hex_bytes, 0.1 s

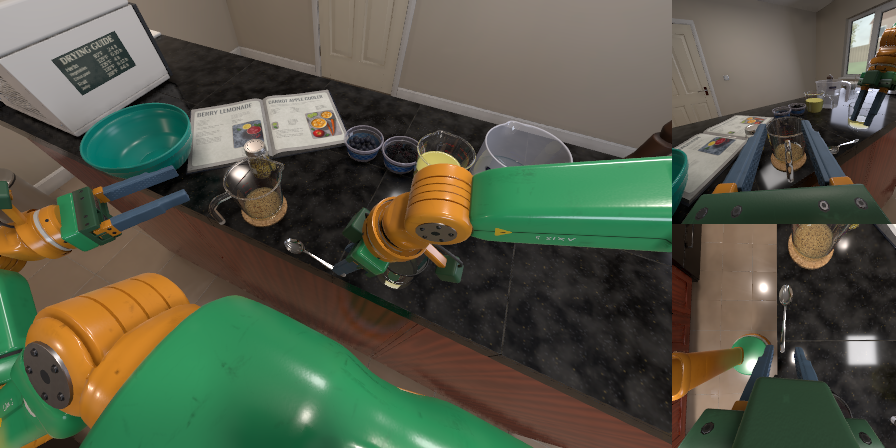R 17 384 173, -31 93 20, 52 -1 85, 30. L -255 303 262, 82 5 57, 57 -1 -82, 50. Camera 458, 0 85 53, 100 0 0

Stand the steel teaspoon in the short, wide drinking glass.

7F77F88098008008009F58008008008008008005ED
